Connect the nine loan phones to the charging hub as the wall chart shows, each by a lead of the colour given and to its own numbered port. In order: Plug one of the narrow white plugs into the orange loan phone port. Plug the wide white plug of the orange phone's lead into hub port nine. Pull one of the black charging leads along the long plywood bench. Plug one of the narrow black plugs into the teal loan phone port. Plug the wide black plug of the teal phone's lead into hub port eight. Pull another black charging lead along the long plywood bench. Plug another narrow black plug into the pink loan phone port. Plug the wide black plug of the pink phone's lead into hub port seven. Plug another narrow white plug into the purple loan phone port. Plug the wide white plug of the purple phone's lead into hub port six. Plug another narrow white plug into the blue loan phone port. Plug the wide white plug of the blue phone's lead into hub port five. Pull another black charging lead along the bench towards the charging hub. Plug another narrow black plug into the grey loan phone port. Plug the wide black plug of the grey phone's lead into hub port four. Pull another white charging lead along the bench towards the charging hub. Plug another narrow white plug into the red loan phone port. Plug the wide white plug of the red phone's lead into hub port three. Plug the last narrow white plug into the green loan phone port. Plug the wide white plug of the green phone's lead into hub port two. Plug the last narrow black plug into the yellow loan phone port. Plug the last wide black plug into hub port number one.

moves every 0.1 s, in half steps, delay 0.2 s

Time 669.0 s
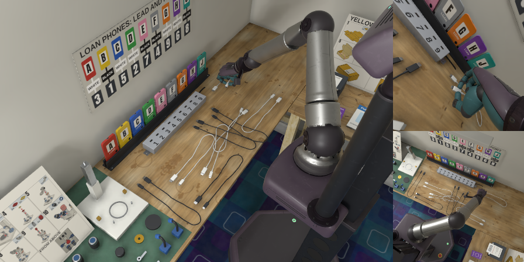C550 R541778552515596524411502545001t517535606i518558608m506545563r490543556l478542551e597659487

R473430466566480461500e376462404
R468438472563466466500e418480432
R465446476559454470500e456492464
R459454479556446475500e484500489
R456460482551440480500e501504506
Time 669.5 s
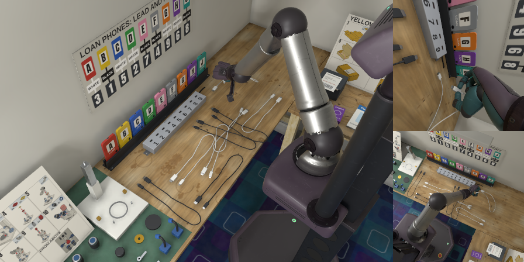C550 R537762546533568566408507538001t518535606i518558608m506545563r490543556l478542551e570646467

R450464485546436485500
R449468489543432490500
R446470494538428495500
R440474497530424496500
R433474503522422498500
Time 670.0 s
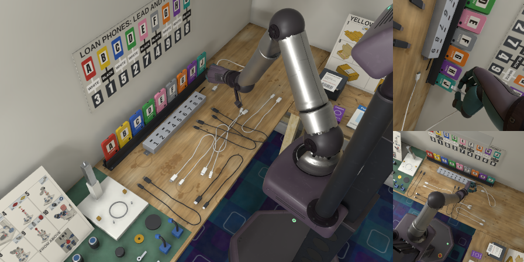C550 R526753544506535593401514502001t518535606i518558608m506545563r490543556l478542551e569647467

R426478508514420497500
R421482513507418495500
R416488518505418493500
R409496526505418493500
R410508530505430493500
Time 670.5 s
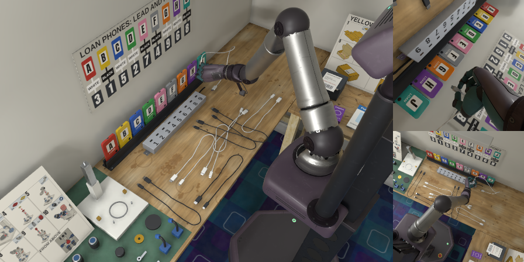C550 R510747545456521587414519452001t518535606i518558608m506545563r490543556l478542551e575651475

R414518531505448493500
R426524526503468495500
R443528521
R463524517
hold
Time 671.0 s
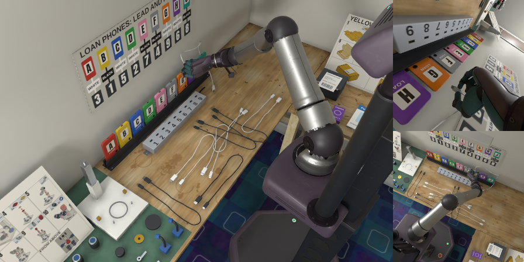C550 R490749549423521561444524421001t518535606i518558608m506545563r490543556l478542551e570664484

R493506503
hold
hold
hold
R500500500502500500500
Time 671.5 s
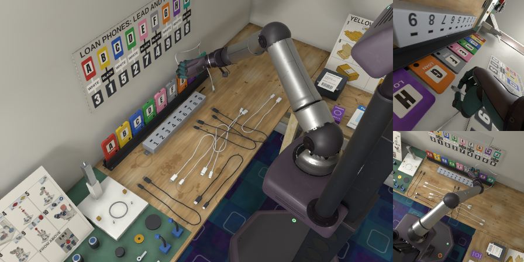C550 R485752551422521559446524419001t518535606i518558608m506545563r490543556l478542551e567670486

R500502498
R500504498504498499500
R502506498
R502508498
R502508500500500500500
R502506500
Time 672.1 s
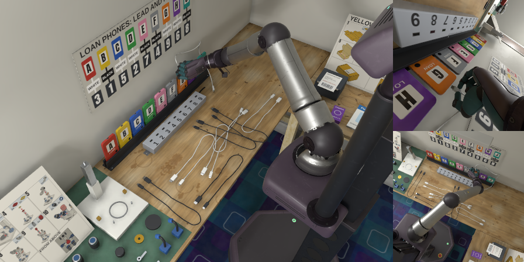C550 R485753551422520558447526419001t518535606i518558608m506545563r490543556l478542551e567670486

hold
hold
hold
R506502499501496516500
R510502498502494530500
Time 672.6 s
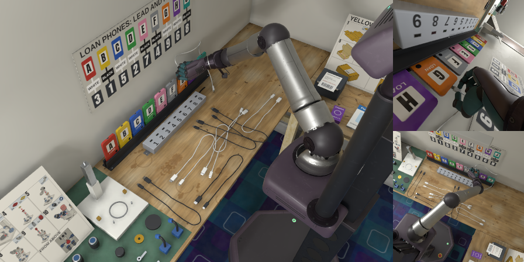C550 R485754551421520558447526419001t517535606i518558608m506545563r490543556l478542551e567671487

R512502498498496541500t503518490i504482487m500500499
R510504500491500540500
R511504502485504538500
R509504504478506535500
R509506504473498530500
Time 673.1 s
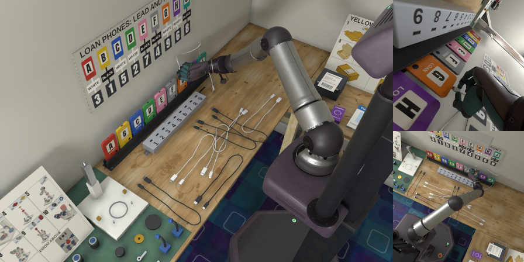C550 R486754551418505557444513418001t517535606i519558608m507545562r490543556l478542551e571678492

R509508504470488526500
R507508505474480521500
R507510505477478517500
R506510501488488510500
R504510497499502506500
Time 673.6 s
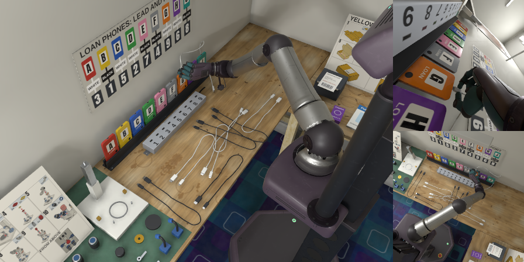C550 R487753552415499552448487415001t516535606i518558608m507545562r490543556l478542551e575688497

R501510494512516500500
R500510492519522492500
R501510494515512491500
R503510495505498493500t506517490
R504508497499492496500
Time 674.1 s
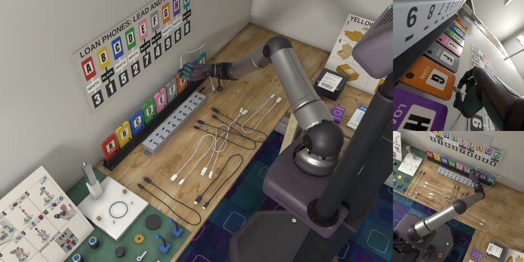C550 R487754552417496556445489417001t515535606i518558608m507545562r490543556l478542551e575690498

hold
hold
hold
hold
R504508499498502500500
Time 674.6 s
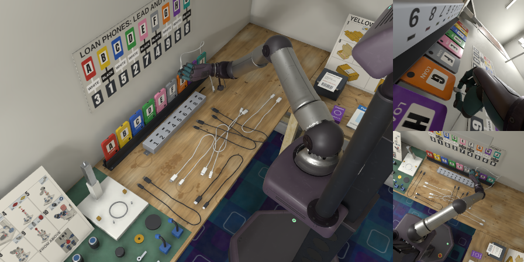C550 R487754552415497553447491416001t515535606i519558608m507545562r490543556l478542551e574689497

R504508499496506503500
R504508501494500503500
R506508501493494503500
R507508503494484503500
R506510501496482503500
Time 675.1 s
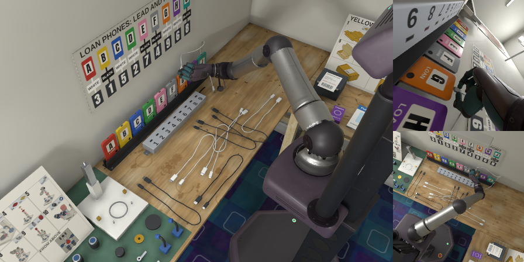C550 R487754552416497554447489416001t515535606i519558608m507545562r490543556l478542551e575689497

R504510499498492500500
R504510497500506498500
R501510496502520498500
R501510494504524497500e510476498
R501510494505512495500
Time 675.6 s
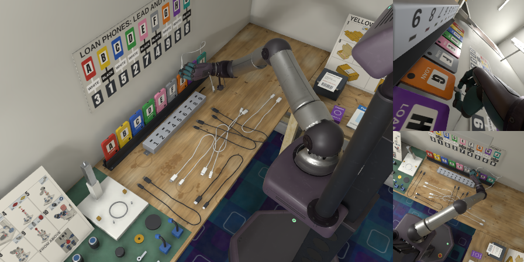C550 R487754552413497550451486414001t517535606i518558608m507545562r490543556l478542551e575693498

R501510494505498495500
R501510496503490495500
Rt505518490
hold
hold
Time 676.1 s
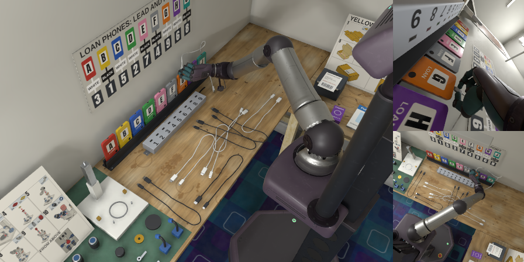C550 R487754552416497554447490416001t517535607i518558608m507545562r490543556l478542551e575690498

hold
R501506496t502510496i502490494
R500502498500500500500t499500500i500499500
R500500498t500498500i500502500
R500496500500500498500t501495501i500504500
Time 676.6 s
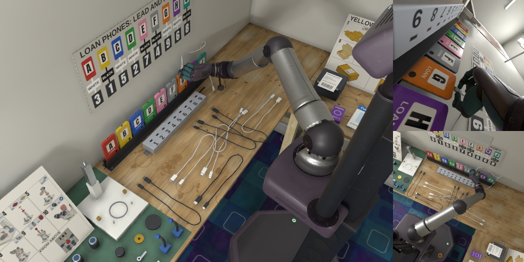C550 R487755552415497553448490415001t517535607i518557608m507545562r490543556l478542551e575690498

R498486502495502487500t501494500i499507499m500499503r500499502l500499501
R497474507488506472500m500499506r500496504l501497503
R496468509484508458500t500499499m500500507r500499505l500498504
R498470509481508455500i500501500m500500506r500499503l501499506
R499480506487506466500i500499500m500500505r500501505l501500505
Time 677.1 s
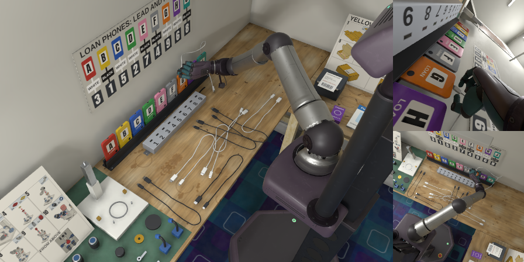C550 R487753553416507554446492416011t518528607i518564608m507544567r490541558l478540553e574686496

R501488504t500501500m500499504
Rm500499503l500500502
R502496500500502498500r500500502
hold
R502498498r500499501l500500501
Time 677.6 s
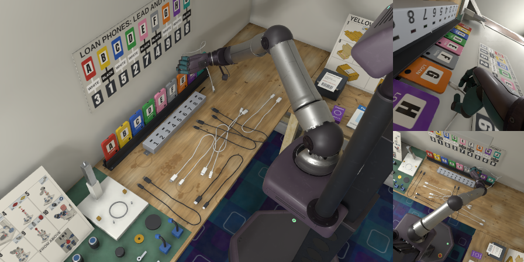C550 R486751554421526555442497419008t518530607i518564608m507543574r490541564l479540559e571676491

Rr500499501
R502498498498500502500t500505500i501495500
R502498498494500503500
R502498498493500505500i501495500
R500498498491500506500i500495500
R500498500491500508500i500495500
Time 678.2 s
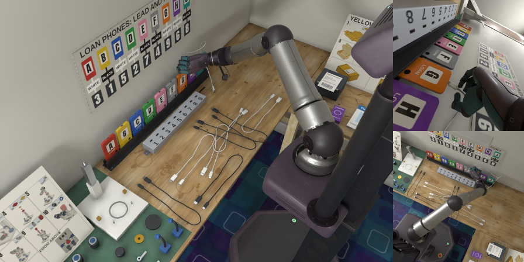C550 R487751554421526555442495419003t518533607i518561608m507543574r490540566l478539560e571675491

R500498500489500508500t500497500i500495500
R501500496489500508500t500496500i501495500
R498500488489498508500t500500499i500499499
R497504486t500505498i500498498m500500499r500500498l501500498
R498506490494500503500t501508497i501496497m500500497r500500497
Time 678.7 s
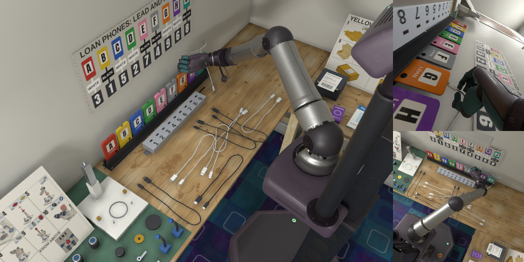C550 R486751554420526554442487420001t518533607i519554608m507543574r490540566l478539560e572678492

R502508498i501496498l501500497
R504510501t501505498i501496498m500500497r500500497
R504514501500500500500t501505498i500495498m500500497r500500497l500500498
R501516496m500500497r500500497l500500498
R499518496i501495498m500500497r500500497l500500498
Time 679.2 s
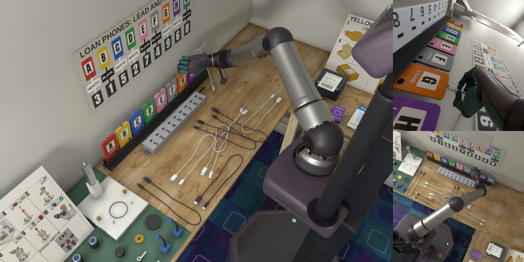C550 R486751553419525553443482420000t517537605i519552607m507543571r490540563l479540557e572679493

R501522496m500500497l501501498
R502522500i501494497m500500497r500501497l500501498
R504522499t503505498m500500497l500501498
R504512499l500500498
R504504499m500501498r499501499l500501498
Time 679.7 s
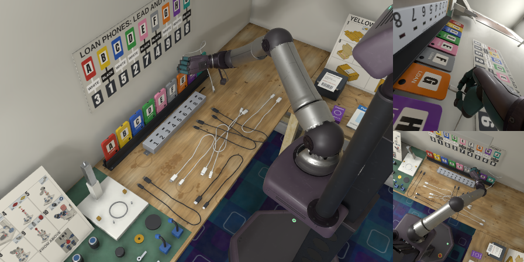C550 R486752553419525552443482420000t515538605i519553607m507543566r490540559l479540553e572680493

R504500499t503504499
Rm500501499r500501499
hold
Rt502504498r500501499
Ri501495498
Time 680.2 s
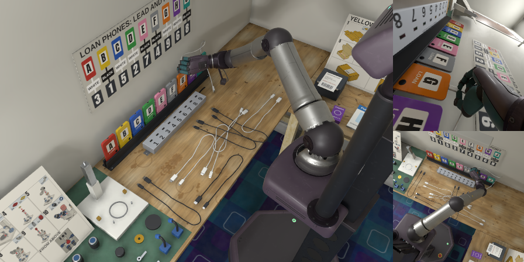C550 R486752553419526552443482420000t516539605i519552607m507544563r490542557l478542551e572679493

hold
hold
Rt501501500i500499499m500500502r500499502l500499501
Rt501496501i499506500m500499507r500498506l501498505
Rt501493502i499511501
Rt501492502i499510501m499499508l501499507
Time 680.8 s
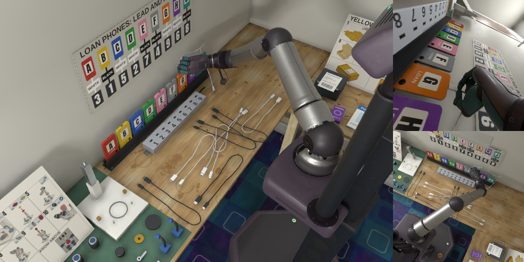C550 R486752553419525552443482420000t517539605i519551607m507544564r490542557l478541551e572679493

R502500498t501494501i499508501r500500502
Rt500498500i499503500m500500504r500500502
Ri499500500r500500502
Ri500499500r500500502
Rr500500502
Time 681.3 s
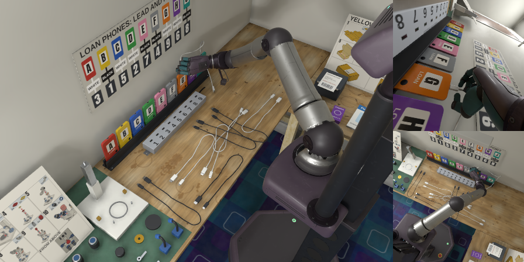C550 R486752553419526552443483420007t518531606i518564608m506543574r490541563l479539559e572679493

R502496498i500499500r500500502
hold
R504494497
hold
hold
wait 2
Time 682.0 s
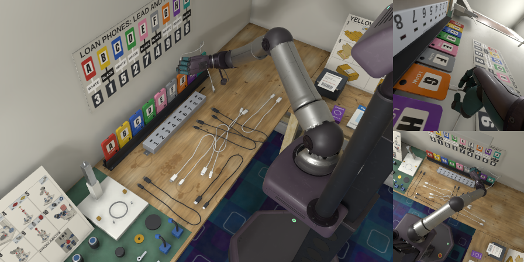C550 R486752553419526552443483420006t518531606i518562608m507543574r490540566l479540559e572679493

hold
hold
R502496500
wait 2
R517488491498502500500t499495501i499505500
R533478481493504497500
R555460477484516491500t500496500
R567448479470528483500t500498499
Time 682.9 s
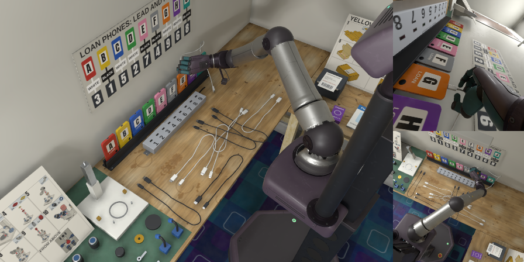C550 R487751553419526553442482420009t517529607i517565608m507543574r490540566l479540559e573678493

R571440488457538480500e536390442
R569442497449544477500
R567450508443546478500
R562458515441546481500
R557470522440548483500
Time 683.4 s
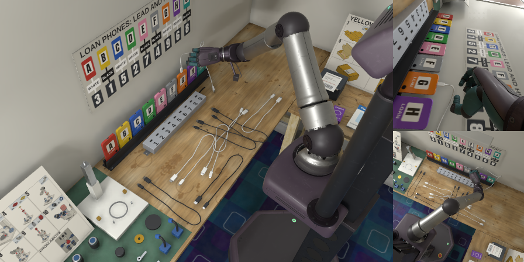C550 R501742550436549559424473441014t517526606i517567608m507543574r490540566l479540559e579660484

R554480524440548483500
R552492529440548483500
R548502529440548483500
R547514532440548483500
R543522532440550483500
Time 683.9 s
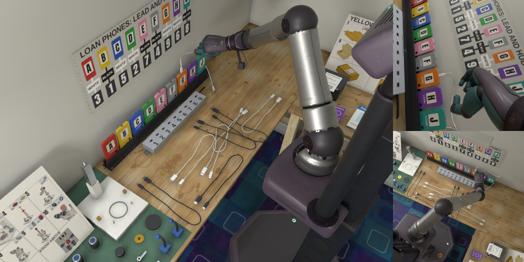C550 R513739555462579549407467482014t517526606i517567608m507543574r490540566l479540559e580649475

R541532533440550483500
R539540533440550485500
R537546532439548487500
R534554528439548489500
R532560527441548491500
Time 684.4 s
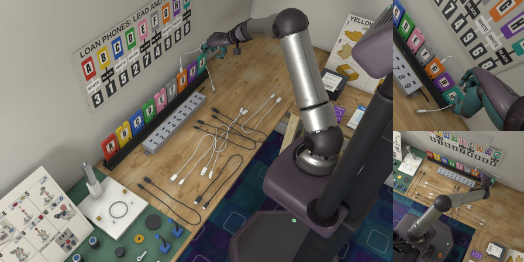C550 R523745561484597519406479527014t517526606i517567608m507543574r490540566l479540559e574651474

R529560523448544494500
R521544516465532497500
R512524508
hold
hold
